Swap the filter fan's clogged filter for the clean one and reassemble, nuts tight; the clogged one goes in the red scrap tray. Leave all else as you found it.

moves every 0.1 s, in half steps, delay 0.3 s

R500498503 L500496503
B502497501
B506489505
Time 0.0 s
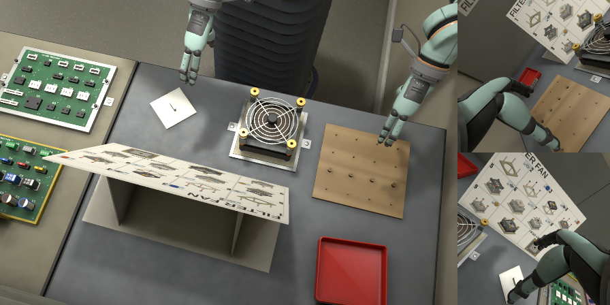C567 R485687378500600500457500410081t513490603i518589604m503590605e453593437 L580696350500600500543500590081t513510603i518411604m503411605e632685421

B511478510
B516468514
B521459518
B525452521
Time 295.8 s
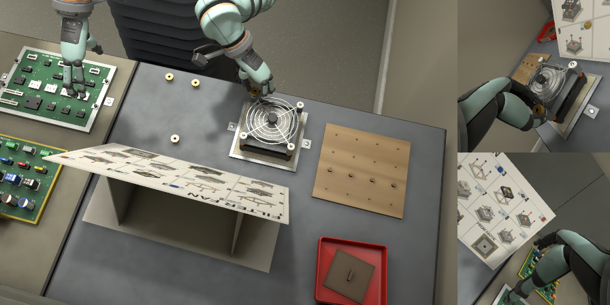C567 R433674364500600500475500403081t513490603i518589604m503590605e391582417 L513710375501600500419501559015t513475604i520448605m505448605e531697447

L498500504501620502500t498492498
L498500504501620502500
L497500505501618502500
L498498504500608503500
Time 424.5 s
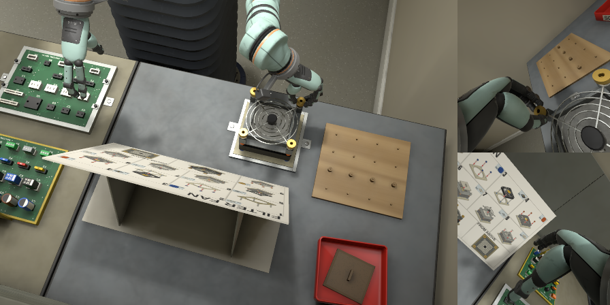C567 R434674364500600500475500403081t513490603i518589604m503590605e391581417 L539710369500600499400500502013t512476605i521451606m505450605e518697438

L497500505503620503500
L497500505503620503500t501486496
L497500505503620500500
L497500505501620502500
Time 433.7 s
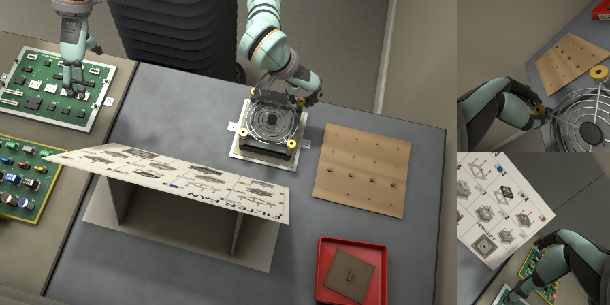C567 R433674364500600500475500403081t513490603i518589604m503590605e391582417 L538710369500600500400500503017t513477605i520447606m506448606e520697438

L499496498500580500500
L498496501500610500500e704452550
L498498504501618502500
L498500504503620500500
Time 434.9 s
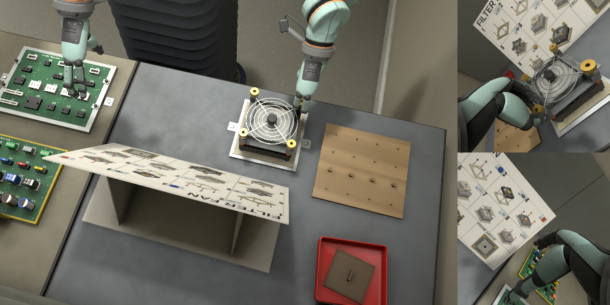C567 R434674364500600500475500403081t513490603i518589604m503590605e391582417 L538711369501600501528499596013t513473604i520448605m504448604e586651450

L498496501501592502500
L497496503501606502500
L497498503500614503500
L497498503501618502500
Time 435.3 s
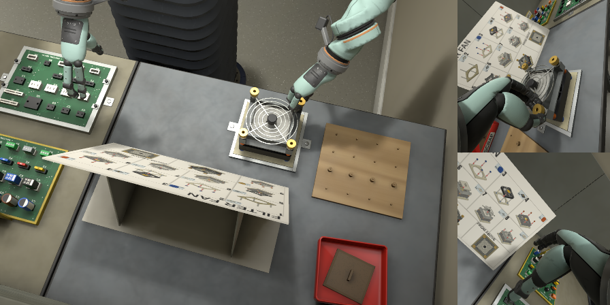C567 R433674364500600500475500403081t513490603i518589604m503590605e390582417 L538711369502600500582499558013t512474604i520449605m506449605e588638440

L495496504502618499500
L495496504500618500500t502488496
L495496504500620500500t501492498i499503499m500503499
L497496503500620497500t500498500i500501500m500501500
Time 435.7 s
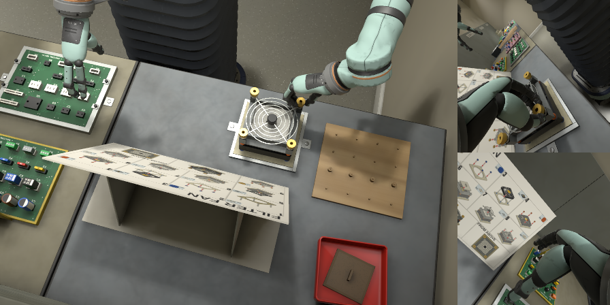C567 R434674364500600500475500403081t513490603i518589604m503590605e391582417 L539711369500600499598500478013t512474604i520448605m506449605e582647428

L497496503500582497500t499500500i500499500m500498500
L497496503500490497500t499501500i500498500m500498500
L498498504500414497500t499502500i500498500m500497500
L501498504500386500500
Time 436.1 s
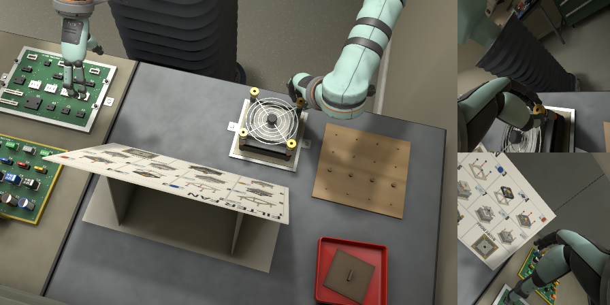C567 R434674364500600500475500403081t513490603i518589604m503590605e391581417 L538711369498600500544500410014t513475604i520448605m506449605e572649412

L501496504498382501500t500500499
L500496503500382500500e545492582
L498496501500382500500
L498496501499382498500
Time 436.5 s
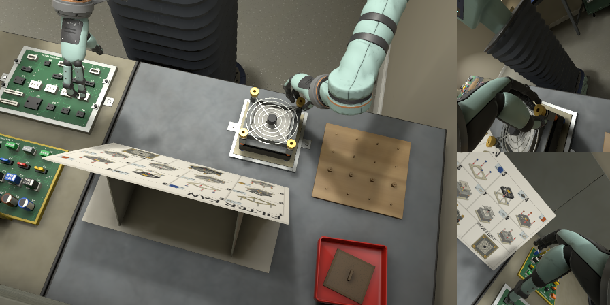C567 R434674364500600500475500403081t513490603i518589604m503590605e391581417 L538711369500600500576500436019t512478604i520446605m506446605e576649418

L498496501499388498500i500499500m500498500
L498496501497400500500t500500501
L497498503498410501500i500499500e516456526
L494498505498416504500t501501501i500499500e506508535
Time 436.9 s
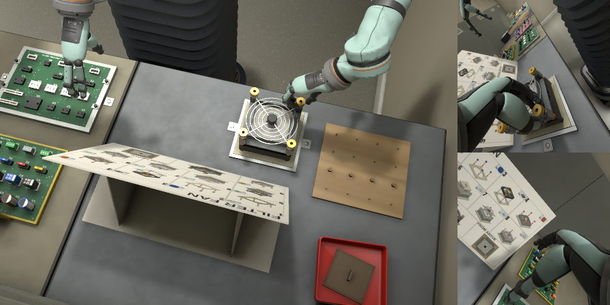C567 R434674364500600500475500403081t513490603i518589604m503590605e391581417 L538711369501600500598499519019t512477604i520446605m506446605e585644435

L493496504497416503500i500499500e492584562
L497496503497410500500e473620564
L501496502499398498500
L500494500499386498500
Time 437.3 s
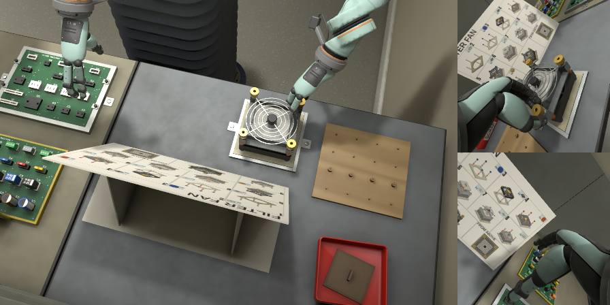C567 R434674364500600500475500403081t513490603i518589604m503590605e391582417 L538711369501600501562499578021t512478604i520445605m506444605e589638443

L499494498499380498500e414630494
L499496498499382498500
L498496501500382497500
L498494501500382497500t500497500i500501500m500502500
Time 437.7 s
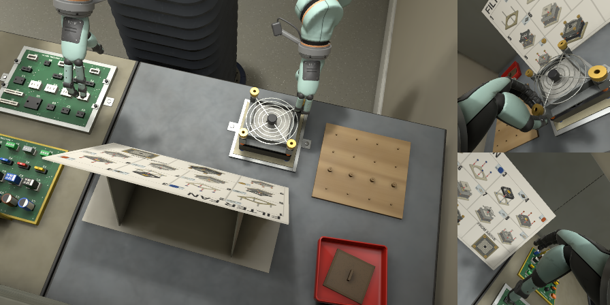C567 R434674364500600500475500403081t513490603i518589604m503590605e391581417 L538711369499600501491499600022t513478605i520444605m506444605e580663452

L496494501500382497500t500494500i500504500m500504500
L494496502503388497500t500498499m500504500
L491500505505430496500t501499499i500504500m500504500
L492500506503476497500i500504500m500504500
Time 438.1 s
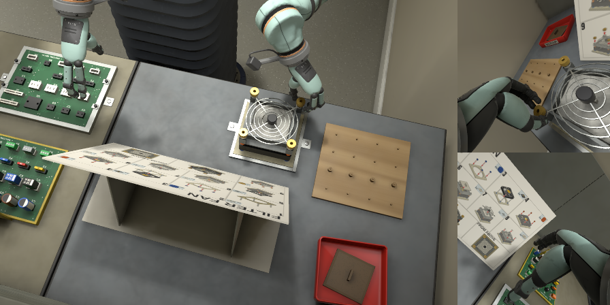C567 R434674364500600500475500403081t513490603i518589604m503590605e391582417 L539711369499600499416499554022t513479605i520444605m506444605e550690446

Lt501497500i500501500m500501500
Lt501491498i499503499m500503498
L496498501502508499500t501487497i499504498m499505497
L497496500500546497500t501486496i499505498
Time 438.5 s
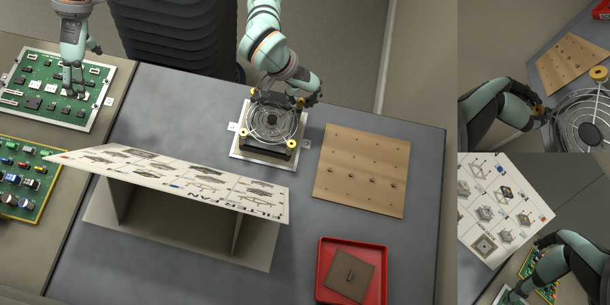C567 R433674364500600500475500403081t513490603i518589604m503590605e391581417 L538710369500600500400500502017t513477604i521447605m506447606e520697438

L499494498499590498500i499506498m500505498
L498496501500612500500t501488497
L498498504501618502500m500506498
L498498504504620502500
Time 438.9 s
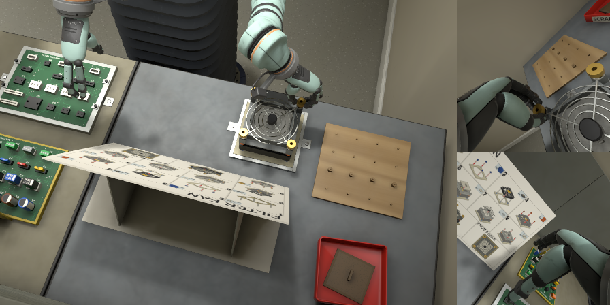C567 R433674364500600500475500403081t513490603i518589604m503590605e391581417 L538711369501600500401501517013t513474604i520448605m505448605e527697441

L497498503503620500500
L495498504501620502500
L495498504500620503500
L495498504500608503500
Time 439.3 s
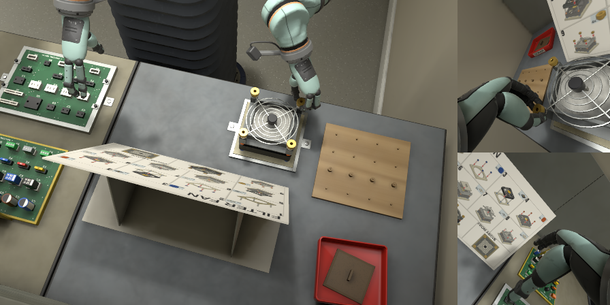C567 R434674364500600500475500403081t513490603i518589604m503590605e391582417 L539711369501600500449500586013t514474604i520448605m505448605e568678450

L495498504500596503500
L497498503501590502500
L500496500500584500500e503446453
L502496499498582501500
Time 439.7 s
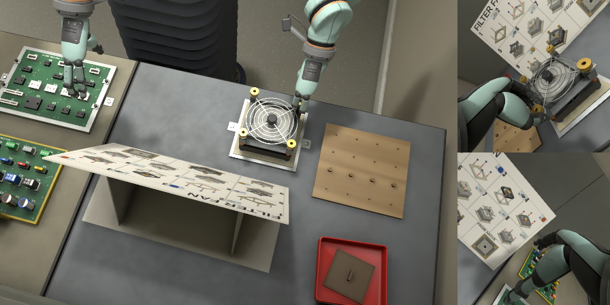C567 R434674364500600500475500403081t513490603i518589604m503590605e391582417 L538711369501600500533499595012t513473604i520449605m505448605e587649450

L498496501500590503500t499489496
L497496500500604503500
L497498500500616503500
L496496501501620502500
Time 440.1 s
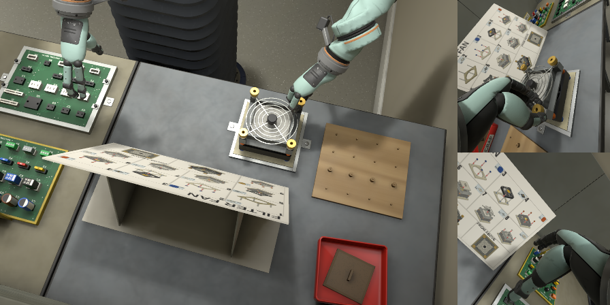C567 R433674364500600500475500403081t513490603i518589604m503590605e391582417 L538711369502600500583499556013t514473604i520449605m505448605e588637440

L496496501500618500500
L494496502500618500500
L494496502500620500500t499493498i499502499m500503499
L496496501500620500500t500499500i500499500m500499500
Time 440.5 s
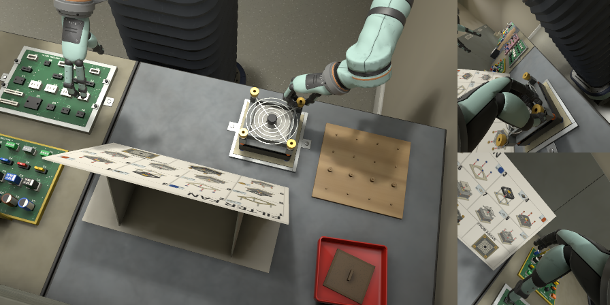C567 R434674364500600500475500403081t513490603i518589604m503590605e391582417 L539711369500600500597500476013t513473604i520449605m505448605e581647427

L496496501500574500500t500501500
L494496502500482500500i500498500m500498500
L495496504500412500500t499501500i500498500m500497500
L498496504500386500500t499501500
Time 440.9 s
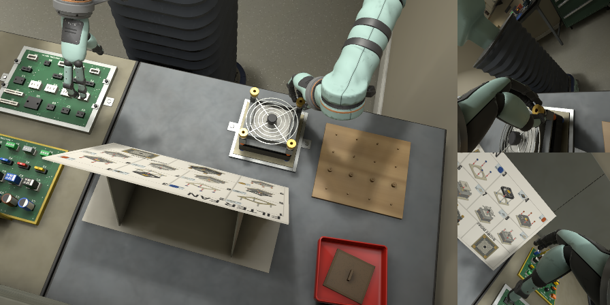C567 R434674364500600500475500403081t513490603i518589604m503590605e391581417 L539711369499600500536500407015t514475604i520448605m505448605e571649411

L500496503500382500500
L500496503500382500500t501499499
L498496501497382500500
L498496501497382500500i500499500m500499500
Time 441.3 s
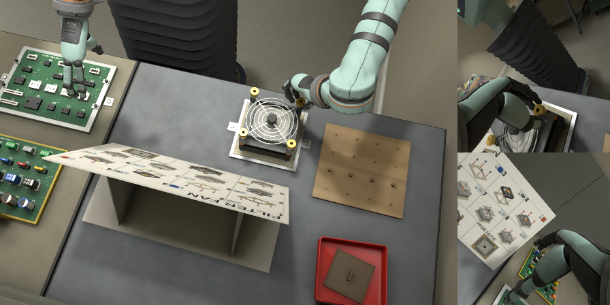C567 R434674364500600500475500403081t513490603i518589604m503590605e391581417 L538711369500600500578500437020t512478604i520446605m505445605e576648419

L498496501498390501500e530460561
L498496501498404501500i500499500
L498496501498416501500t500501501i500499500e513458518
L493496504498420501500i500498500m501500500e504514533
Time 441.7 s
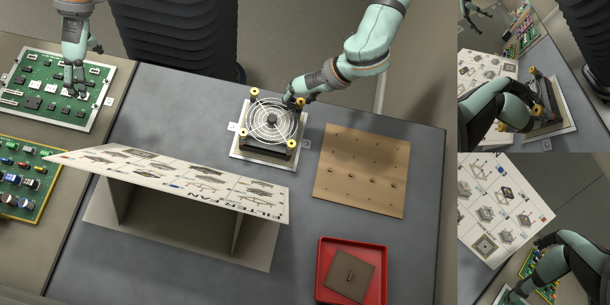C567 R434674364500600500475500403081t513490603i518589604m503590605e391581417 L538711369501600500598499522019t513477604i520446605m505444605e586642435

L493496504498416501500e492586562
L498496501497408500500e477616563
L503496500499396498500
L502494499499386498500
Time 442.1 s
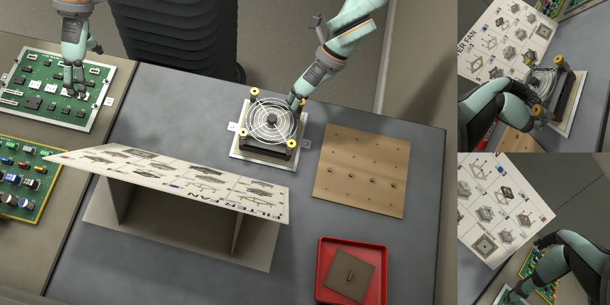C567 R434674364500600500475500403081t513490603i518589604m503590605e391582417 L538711370501600501563499578021t513478604i520445605m505444605e589637443

L499494498497382497500e414632497
L497496500497382497500
L498496501500382497500
L498496501500382497500t500498500m500502500
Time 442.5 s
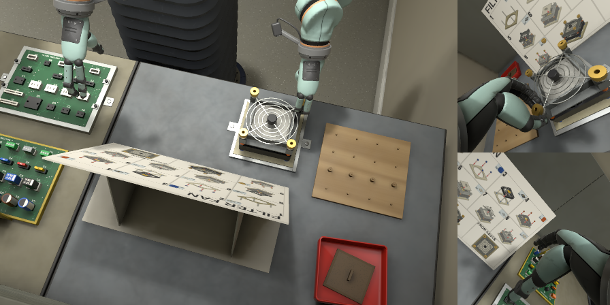C567 R434674364500600500475500403081t513490603i518589604m503590605e391582417 L538711369499600501491499600022t513478604i520443605m506444605e581662452

L497496500500382497500t500495500i500503500m500505500
L494498502503388497500t500499500
L492500506504430499500i500503500m500505500
L492500506503476497500i500503500m500505500
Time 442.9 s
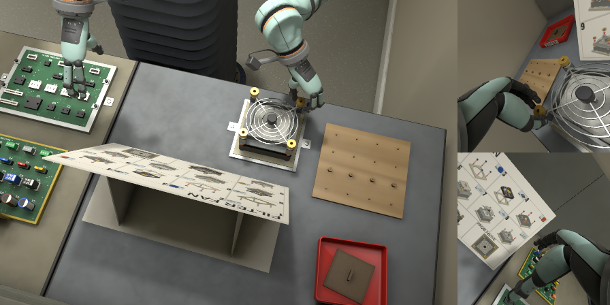C567 R434674364500600500475500403081t513490603i518589604m503590605e391582417 L539711369499600499410500544022t512478605i520443605m506445605e538695444

Li500503501m500501500
L497498503t500496499i499500500m499502499
Lt501491498i499501499m499504498
L494496500502506499500t501487496i499503498m499506497
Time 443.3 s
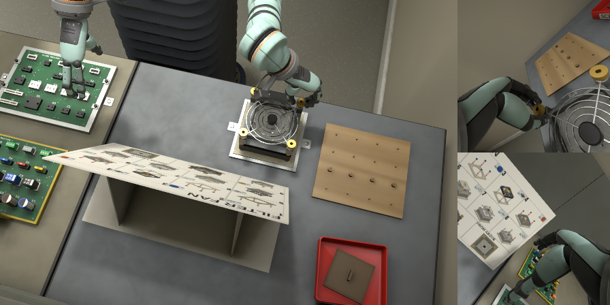C567 R433674364500600500475500403081t513490603i518589604m503590605e391581417 L538711369500600500400500503018t512477605i520446605m506448606e520697439

L496494498500544500500t501489497i499504498
L499494498500590500500t501492498m500505498
L500496503500614500500t501492498i499505499m500506498e713436545
L500498503501620502500t501490497m500507497
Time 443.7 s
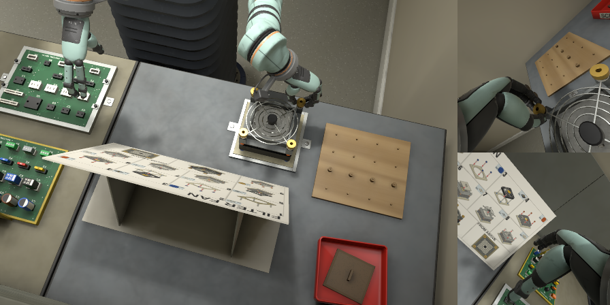C567 R434674364500600500475500403081t513490603i518589604m503590605e391581417 L538711369501600500400501504014t512474604i520446605m505449605e521697439

L497498503504620502500t501489497i500506499
L494496502501620502500t501488496
L494496502501620502500
L493496504501618502500
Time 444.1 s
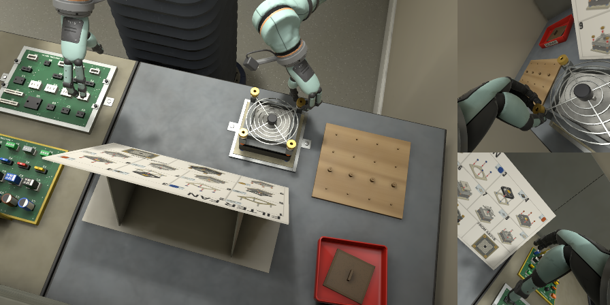C567 R434674364500600500475500403081t513490603i518589604m503590605e391582417 L539711369501600500440501580013t513474604i519447605m504450605e569677449

L493496504500606503500
L493496504498596504500
L495496504500588503500
L498494501500582500500e501444452
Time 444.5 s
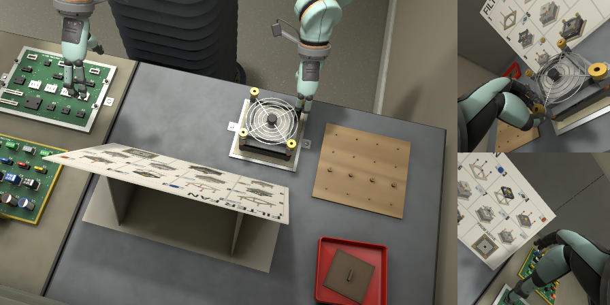C567 R434674364500600500475500403081t513490603i518589604m503590605e391582417 L538711369502600501514499599013t512473604i520448605m504449605e585655451

L498494501500578500500
L497494503500586503500
L495496504500602503500
L495496504501614502500
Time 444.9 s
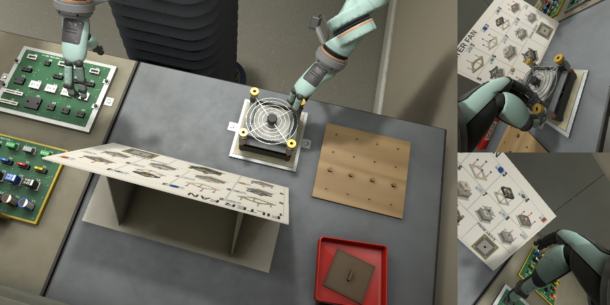C567 R434674364500600500475500403081t513490603i518589604m503590605e390582417 L539711369502600500573499568013t512474604i521448605m504450605e589635440

L494496502500620500500
L494496502500620500500
L495494504502618499500
L495494504500618497500t500493498i499503499m500503499
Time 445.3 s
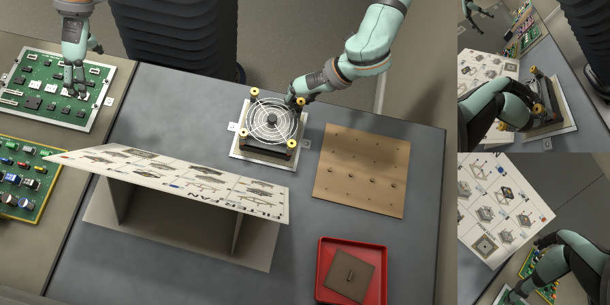C567 R434674364500600500475500403081t513490603i518589604m503590605e391581417 L539711369500600499600500501013t513474604i521448605m504450605e584645432

L495496504499618498500t500499500i500501500m500501500
L498496504499580498500t500501500i500499500m500499500
L498496504500490497500t499501500i500498500m500498500
L498496504500416497500t499502500i500498500m500497500
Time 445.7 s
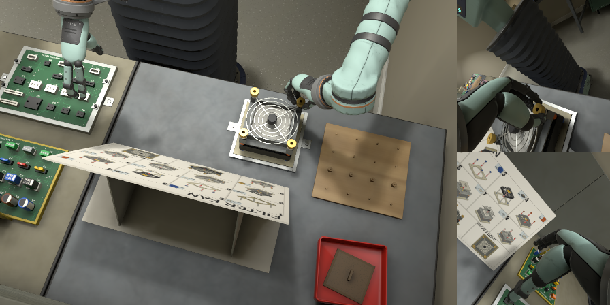C567 R434674364500600500475500403081t513490603i518589604m503590605e391581417 L538711369499600500563501422013t513474604i520448605m504450605e574649415

L501496504500388500500i500498500
L500496503500382500500
L500498503500382500500
L498498501500382500500
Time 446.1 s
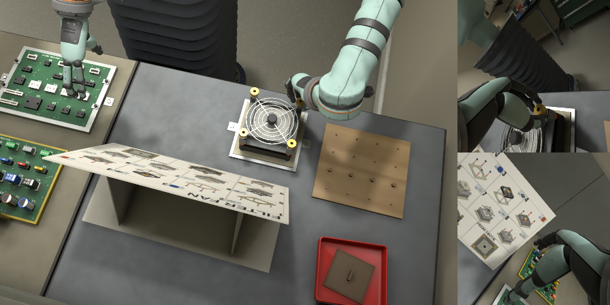C567 R433674364500600500475500403081t513490603i518589604m503590605e391581417 L538711369499600500568500427018t513477604i521446605m504448605e576648418

L498496501499382498500
L498496501497386500500m500497500e533456564
L497496503497400500500i500499500m501497500
L498496504498414501500e514452520
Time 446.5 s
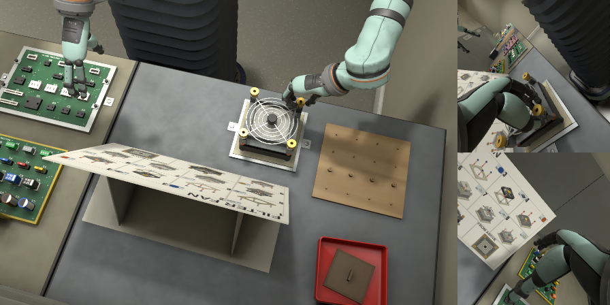C567 R434674364500600500475500403081t513490603i518589604m503590605e391581417 L538711369500600500600500497019t513477604i521445605m504447605e584645430

L494498505500420503500i499499500e507506533
L491498505498418501500e495584562
L497496503497410500500t500501500e480618566
L503494500497398500500
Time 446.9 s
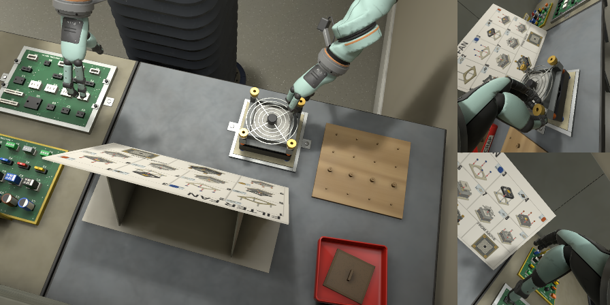C567 R434674364500600500475500403081t513490603i518589604m503590605e391582417 L539711369502600501574498567021t513477604i521444605m505444605e589634439

L502494499499386498500
L499494498499382498500e417632497
L497496500497382497500
L497498503500382497500
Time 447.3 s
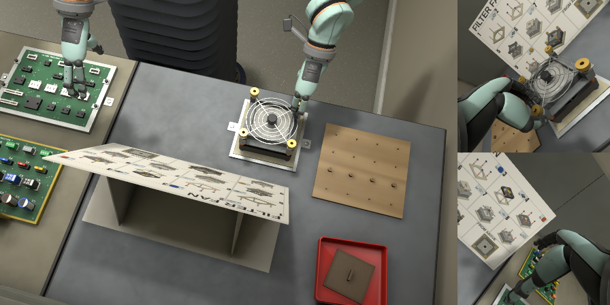C567 R434674364500600500475500403081t513490603i518589604m503590605e391582417 L538711369500600501515499599022t513478604i520444605m505444605e585655451

L498496501500382497500t500499500i500501500m500501500
L497494500500382497500t500496500i500504500m500505500e277602455
L495496504502386499500t500500501
L491500508504424499500t501500500i500504500m500505500
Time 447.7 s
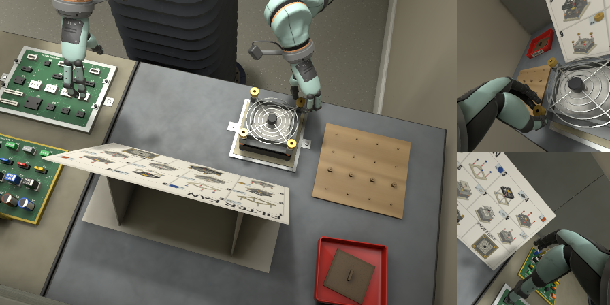C567 R434674364500600500475500403081t513490603i518589604m503590605e391582417 L539711369499600500432499573022t513478604i520444605m505444605e562683448

L491500505505472496500i500505500m500505500
Lt500497499i500501500m500501499
Lt500492498i500502499m500503498
Lt501488497i499503498m500505497
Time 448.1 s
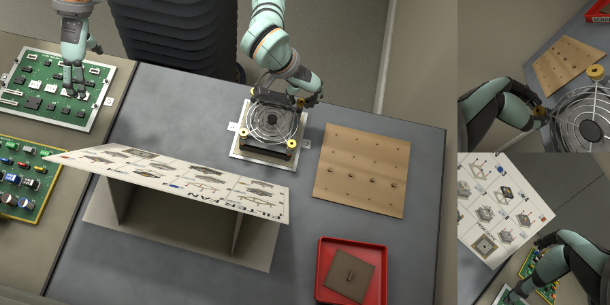C567 R433674364500600500475500403081t513490603i518589604m503590605e391582417 L538711369499600500400499505019t512478605i520447605m505447606e521697439

L494498502500504500500t501487497i499505498m500506498
L497496503500536500500t501491498i499504499m500505498
L498496501500578500500t500494498i500503499m499504498
L500496503500598500500t500495499m499504499e685456546
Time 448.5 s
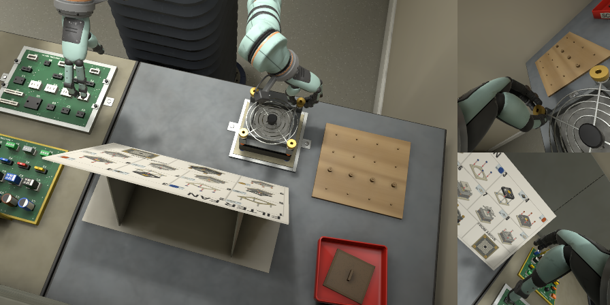C567 R434674364500600500475500403081t513490603i518589604m503590605e391581417 L539711369500600501400500503015t513475604i520449605m505448605e519697438

L498498504501604502500t499496499
L498498504501606502500i499502500
L498496504501606502500
L495496504501606502500
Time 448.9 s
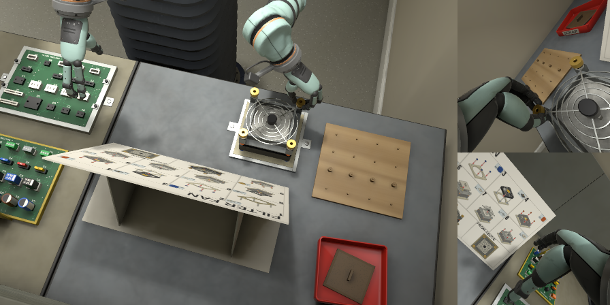C567 R433674364500600500475500403081t513490603i518589604m503590605e391581417 L538711369501600500413501549014t513474604i520449605m505448605e544693446

L495498504501606502500t498497499m501503499
L498498504500606503500m501503499
L497498505501606504500i500502499
L495498504500600503500
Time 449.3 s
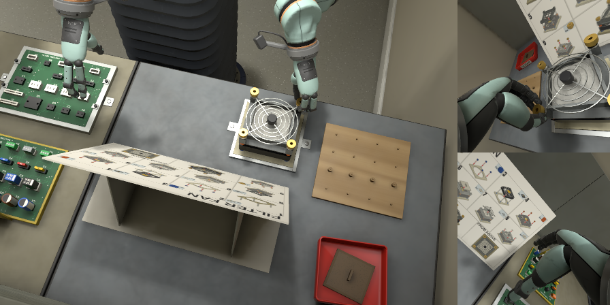C567 R434674364500600500475500403081t513490603i518589604m503590605e391582417 L538711369502600500474500596014t514474604i520448605m505448605e576669451

L498496501498590501500
L504494499500584500500e500448450
L504494499500592500500
L498494501500602503500
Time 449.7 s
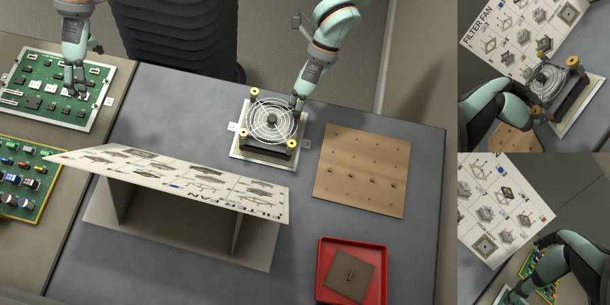C567 R434674364500600500475500403081t513490603i518589604m503590605e391582417 L538712370501600501550499587014t512474604i520449605m505447606e588642446

L498494501500606503500
L497494500501606502500t499498500i500501500m500502499
L496494501500606500500t500499500i500499500m500501500
L496494501500570500500t500501500m500499500
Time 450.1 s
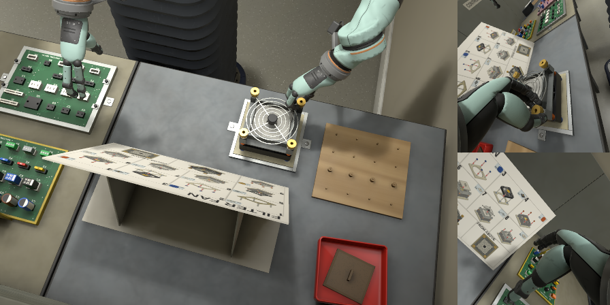C567 R433674364500600500475500403081t513490603i518589604m503590605e391581417 L538711370501600500594499534015t514475604i520449605m506448606e587640437

L496494501502484499500i500498500m500498500
L497496503502414499500t499501500i500498500m500497500
L500496506499388498500i500498500
L500494506497402500500
